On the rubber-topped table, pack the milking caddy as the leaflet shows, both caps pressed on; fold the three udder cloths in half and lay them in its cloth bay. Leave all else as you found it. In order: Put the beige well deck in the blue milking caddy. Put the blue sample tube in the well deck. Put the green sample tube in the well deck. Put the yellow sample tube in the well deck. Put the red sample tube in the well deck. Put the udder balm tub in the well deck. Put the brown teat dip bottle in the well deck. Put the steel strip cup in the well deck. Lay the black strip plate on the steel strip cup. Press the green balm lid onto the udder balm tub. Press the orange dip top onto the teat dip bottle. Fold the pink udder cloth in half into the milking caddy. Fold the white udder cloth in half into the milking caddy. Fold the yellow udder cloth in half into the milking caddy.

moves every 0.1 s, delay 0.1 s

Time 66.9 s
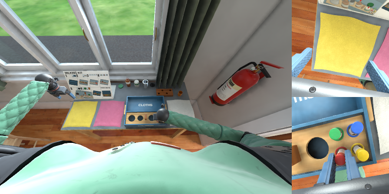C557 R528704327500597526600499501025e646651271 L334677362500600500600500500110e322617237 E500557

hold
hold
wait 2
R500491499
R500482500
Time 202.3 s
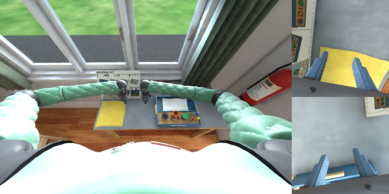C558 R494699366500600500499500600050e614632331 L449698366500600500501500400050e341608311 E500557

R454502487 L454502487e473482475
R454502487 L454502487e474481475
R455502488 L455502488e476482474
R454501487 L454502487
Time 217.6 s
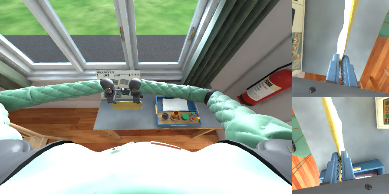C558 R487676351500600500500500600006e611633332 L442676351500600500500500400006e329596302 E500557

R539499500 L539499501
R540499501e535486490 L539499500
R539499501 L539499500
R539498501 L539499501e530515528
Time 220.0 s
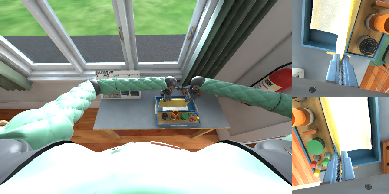C558 R586677355500600500500500600006e681588280 L541676355500600500500500400006e415625349 E500557

R524498500 L524499500
R515498500 L515498500
R507498500 L506498499
hold
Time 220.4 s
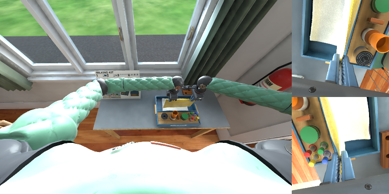C558 R594676356500600500500500600006e683584276 L549676355500600500500500400006e422626350 E500557

hold
L499498499
hold
hold
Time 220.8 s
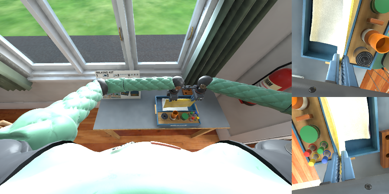C558 R594676356500600500500500600006e684584275 L549676355500600500500500400006e423626349 E500557

hold
R498498499 L498498499
hold
L498499499
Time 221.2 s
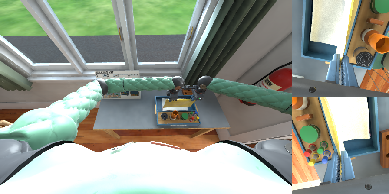C558 R594676356500600500500500600006e683584276 L549676355500600500500500400006e422626349 E500557

hold
hold
hold
hold
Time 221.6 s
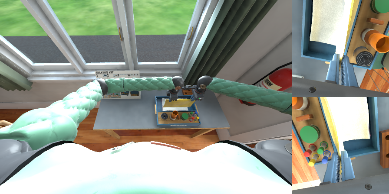C558 R594676356500600500500500600006e684584276 L549677355500600500500500400006e422626349 E500557

hold
hold
hold
hold
hold
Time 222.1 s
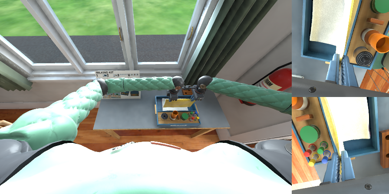C558 R594676356500600500500500600006e684584276 L549676355500600500500500400006e422626349 E500557

hold
hold
R499505497 L499505497
R498512495 L498512495
R498516494 L498516495
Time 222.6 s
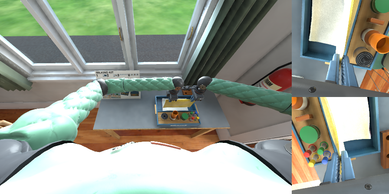C558 R593679355500600500500500600006e683585276 L548679354500600500500500400006e422627349 E500557

R499515495 L499515496
R499514496 L499515496
R499514497 L499514496
R499514498 L499514498
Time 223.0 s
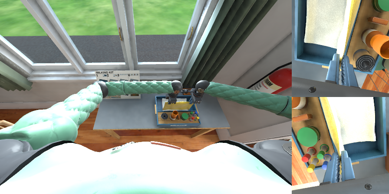C558 R593686354500600500500500600006e682588276 L548686353500600500500500400006e422630346 E500557

R499513500 L499512500
R499510504 L499510505
R499507509 L499508509
R499506512 L499506511
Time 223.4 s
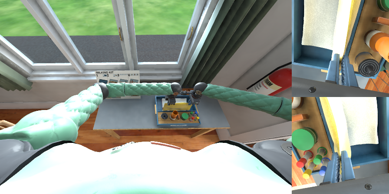C558 R593692356500600500500500600006e681591278 L548692356500600500500500400006e422631346 E500557

R499506512 L499506512
R499507512 L499507512
R499508512 L499508512e506497503
R499508511 L498509512
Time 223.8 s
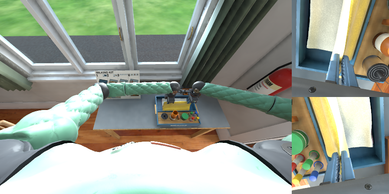C558 R593695362500600500500500600006e679594281 L548695361500600500500500400006e423631346 E500557

R499509511 L499509512
R499510512 L499510511
R499510512 L499510512
R499510512 L499510512
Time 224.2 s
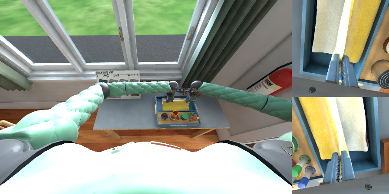C558 R593700367500600500500500600006e676598284 L548700367500600500500500400006e424631346 E500557

R499511511 L499511512
R500511511 L499511511
R499511511 L499511511
R499511511 L499511511
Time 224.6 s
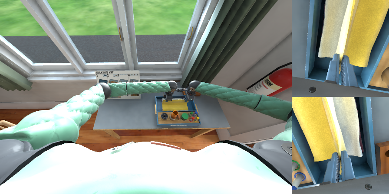C558 R593707373500600500500500600006e673602287 L548707373500600500500500400006e426632345 E500557

R499511511 L498511511
R499510511 L499511510
R499510510 L499511510
R499510509e491507512 L499510509
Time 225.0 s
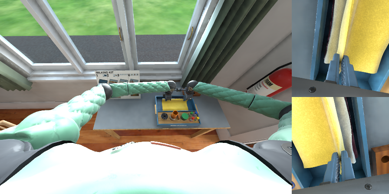C558 R593712378500600500500500600006e670606290 L548712378500600500500500400006e428633345 E500557

R499509508 L499509508
R499507507 L499508507
R500507505 L499506505
L499503503
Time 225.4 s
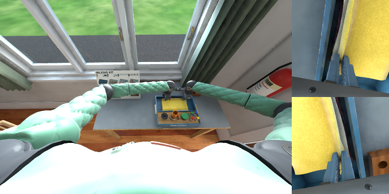C558 R593716381500600500500500600006e668607293 L548715380500600500500500400006e429634344 E500557

R499500500
hold
hold
R499497501 L499497500
R499495502 L499496502
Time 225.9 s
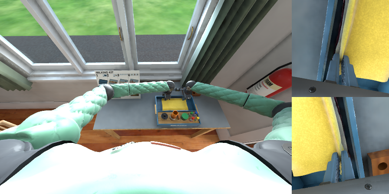C558 R593716381500600500500500600006e667607293 L548716381500600500500500400006e429633344 E500557

R499495503 L499495503
R499495503 L499495503
R499495503 L499495502
R499495502 L499495502
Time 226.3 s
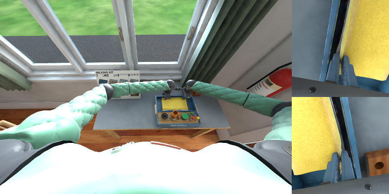C558 R593714383500600500500500600006e667607294 L548714382500600500500500400006e429633345 E500557

hold
hold
hold
R500497499500500500512 L499498498500499500512
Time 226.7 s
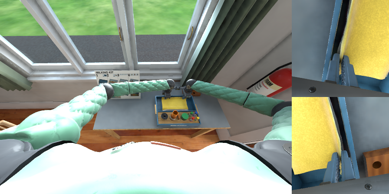C558 R593714383500600500500500600006e667607294 L548714383500600500500500400006e429632345 E500557

R500497498
L499498498
hold
hold
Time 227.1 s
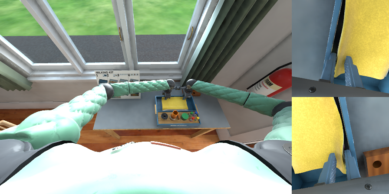C558 R593714383500600500500500600018e668607294 L548713383500600500501500400018e429633345 E500557

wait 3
R499492499 L500491499
R499486498 L500483499
R499482498 L499478498e502490507
R499481498 L497478497500501500503
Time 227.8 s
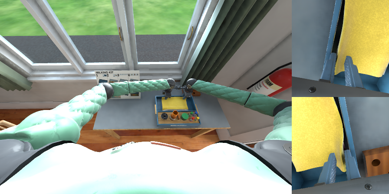C558 R593709382500600500500500600018e669605293 L548708382500600500501500400018e428630346 E500557

R500480498 L495475496
R501479497500500500508 L490474494500500500515
R503477493 L480474488
R508475488500500500522 L471475483500500500512
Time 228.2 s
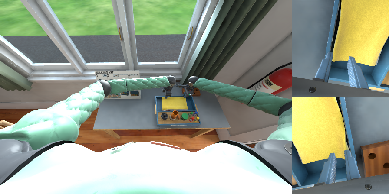C558 R594702382500600500500500600023e671601291 L545699380500600500501500400033e421627348 E500557

R513474483 L465477480
R517475479500500500514 L464478479500500500513
R519475476 L463478479
R519476476500500500514 L464478479500500501512e468491497
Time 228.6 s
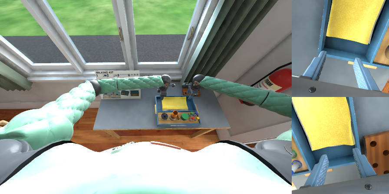C558 R602690373500600500500500600054e679592282 L529688371501600501501501400058e404625346 E500557

R519476477 L464479480e468490496
R519476477500500500514 L464479480499500500513e467490494
R519475477 L463479479
R519475477499500500514 L463479478499500500513
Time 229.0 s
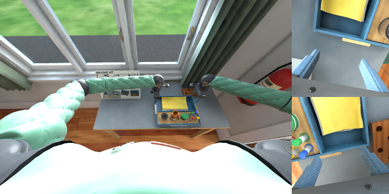C558 R609682365500600501500499600082e686581272 L515680364501600501501501400083e388620343 E500557

R520474476 L462478478
R519476477500500500510 L464478479500500501510
R517479479 L466480480
R513482483500500500504 L470483483500500500504
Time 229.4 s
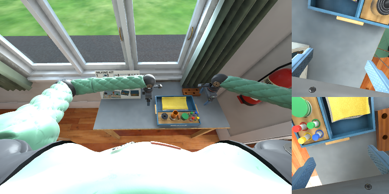C558 R618671355500600500500500600106e691570261 L500671355500600501501501400107e373616338 E500557

R509487488 L478487488
R506491493 L486492492
L493496496
hold
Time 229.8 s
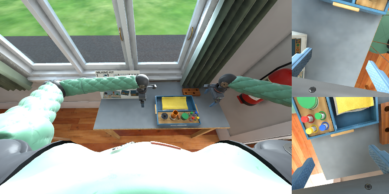C557 R622667352500600500500500600110e692565257 L492667351500600501501501400110e367614335 E500557

hold
R499498498
hold
hold
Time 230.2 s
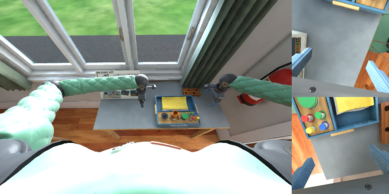C558 R622667351500600500500500600110e692565256 L492667351500600500501500400110e367613335 E500557

L498499498
R499497499
hold
R499498499
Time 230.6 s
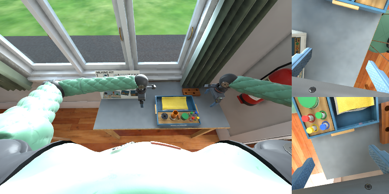C558 R622667351500600500500500600110e692565256 L492667351500600501501501400110e367613335 E500557

hold
hold
hold
hold
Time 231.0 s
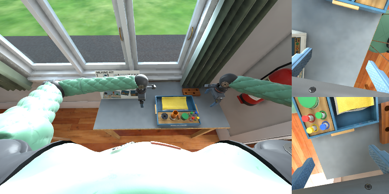C558 R622667351500600500500500600110e692565256 L492667351500600501501501400110e366613335 E500557

hold
hold
hold
hold
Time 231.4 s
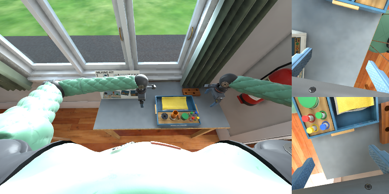C558 R622667351500600500500500600110e692565256 L492667351500600501501501400110e367613335 E500557

done
